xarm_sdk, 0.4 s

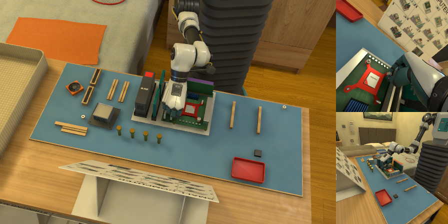R 532 -313 54, -1 1 -100, 94 -33 -1, 2, tips 16 33 124, 16 57 126, 6 43 71, -10 40 63, -21 40 57. Base. Camera 1215 -494 1113, -54 11 -83, 14 99 5
arm.set_servo_cartesian([532.4, -313.2, 54.4, -179.2, -0.4, 70.9])
arm.set_gripper_position(19)
arm.move_thumb(15.9, 33.0, 124.3)
arm.move_index(15.9, 56.8, 125.9)
arm.move_middle(6.4, 43.4, 70.7)
arm.move_ring(-9.7, 40.2, 62.8)
arm.move_little(-21.4, 40.0, 56.6)
base.move(0.0, 0.0, 0.0)

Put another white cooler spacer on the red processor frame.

arm.set_servo_cartesian([532.8, -312.8, 49.8, -179.2, -0.4, 70.9])
arm.set_gripper_position(0)
arm.move_thumb(15.2, 36.1, 123.7)
arm.move_index(16.6, 53.3, 125.9)
arm.move_middle(6.3, 43.1, 71.2)
arm.move_ring(-9.8, 40.2, 62.7)
arm.move_little(-21.2, 40.0, 56.6)
base.move(0.0, 0.1, 0.0)
